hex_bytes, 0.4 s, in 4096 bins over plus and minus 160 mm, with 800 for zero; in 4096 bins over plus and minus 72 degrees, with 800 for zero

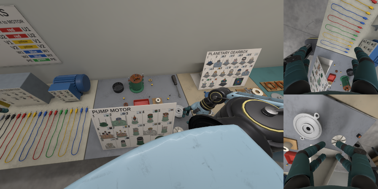R 282 572 199, -27 95 -13, 43 0 -90, 24, tips 19 -20 131, 19 20 131, -19 21 131, -19 -21 131. L -496 332 77, 0 100 0, -44 0 90, 112, tips 19 66 131, 19 -66 131, -19 -66 131, -19 66 131. Base. Head -26 57. Camera 685, 0 84 54, 100 0 0

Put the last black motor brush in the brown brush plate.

78FC0D9878397D5894C8F8008008008008008008008008008008008008047FA800800800800000800800800800800800800800800800800800800800800800800
